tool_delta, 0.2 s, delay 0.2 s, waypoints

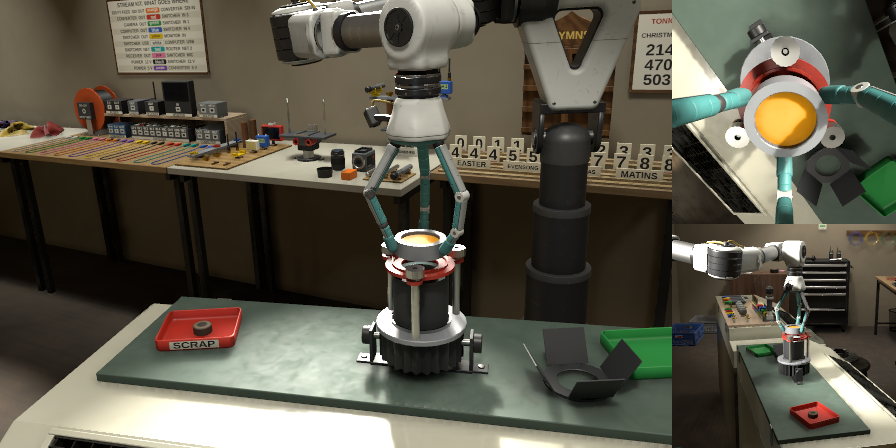R 102 311 830, 0 100 0, 96 0 27, 67, tips 0 -38 199, 35 20 199, -34 20 199. Base. Camera 1364, -2 32 95, 100 5 0

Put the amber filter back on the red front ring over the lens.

R500499513500500500486t500512498i482490496m519491496 B500500500
